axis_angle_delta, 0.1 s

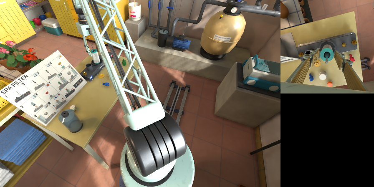R 767 -613 958, 0 1 -100, -37 -93 -1, 67. Base. Camera 10 141 1623, 25 -57 -78, -92 -40 0

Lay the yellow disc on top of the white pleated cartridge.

position: 0.0 0.0 3.2; gripper: 6.7
base: 0.0 0.0 0.0
